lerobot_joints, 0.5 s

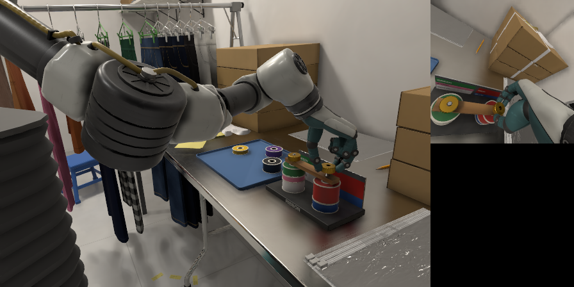R joints 0 59 90 26 -69 64, 417 -625 118, 0 0 -100, 54 -84 0, 24, tips 15 26 124, 23 65 126, 6 64 126, -10 43 57, -22 41 52. Torso joints 343. Base. Camera -191 -707 384, 81 47 -34, 48 -87 -6
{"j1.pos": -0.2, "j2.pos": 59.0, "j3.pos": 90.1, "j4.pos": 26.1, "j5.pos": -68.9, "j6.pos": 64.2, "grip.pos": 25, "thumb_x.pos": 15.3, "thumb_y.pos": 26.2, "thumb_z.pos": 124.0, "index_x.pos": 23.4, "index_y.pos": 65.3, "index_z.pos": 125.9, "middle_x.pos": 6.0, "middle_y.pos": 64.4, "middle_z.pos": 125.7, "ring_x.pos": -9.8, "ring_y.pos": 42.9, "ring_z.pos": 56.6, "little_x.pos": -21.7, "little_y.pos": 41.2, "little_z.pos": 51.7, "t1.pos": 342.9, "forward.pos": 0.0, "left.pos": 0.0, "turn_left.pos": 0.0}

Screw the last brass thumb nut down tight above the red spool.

{"j1.pos": -0.5, "j2.pos": 59.4, "j3.pos": 90.0, "j4.pos": 26.5, "j5.pos": -68.6, "j6.pos": 64.3, "grip.pos": 9, "thumb_x.pos": 16.0, "thumb_y.pos": 33.9, "thumb_z.pos": 122.5, "index_x.pos": 23.4, "index_y.pos": 60.6, "index_z.pos": 124.7, "middle_x.pos": 5.9, "middle_y.pos": 60.7, "middle_z.pos": 124.5, "ring_x.pos": -9.9, "ring_y.pos": 43.0, "ring_z.pos": 56.3, "little_x.pos": -21.4, "little_y.pos": 41.4, "little_z.pos": 52.5, "t1.pos": 343.0, "forward.pos": 0.2, "left.pos": 0.0, "turn_left.pos": 0.0}
